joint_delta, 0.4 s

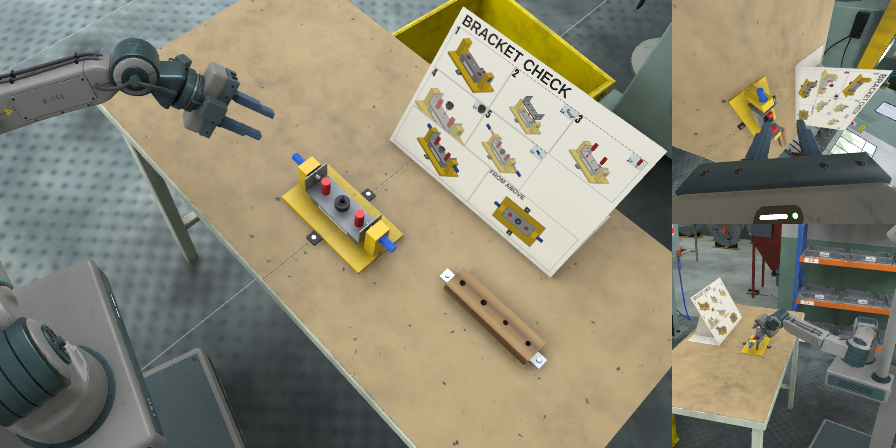R joints -101 83 -101 112 61 46 85, 528 257 179, 71 -38 -59, 68 18 71, 36. Torso joints 518. Base. Camera 342 -366 1013, 23 41 -88, 89 -46 2

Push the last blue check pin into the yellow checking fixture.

R500503497499501503499500 B500500500
